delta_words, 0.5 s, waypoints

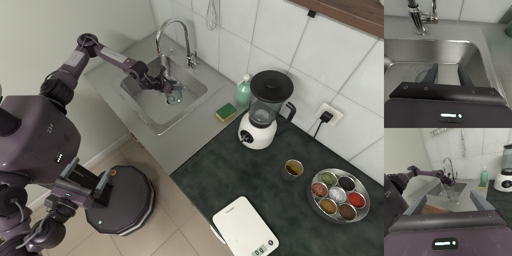R -389 622 245, 28 14 95, 95 11 -29, 110. L -171 903 833, 62 64 45, 60 -1 -80, 49. Camera 1850, -8 85 51, 100 10 0

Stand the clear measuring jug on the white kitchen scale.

R left 1 away 1 tipaway 0 L left 139 down 60 away 62 tipaway 2 cw 33 tipright 6 open 3
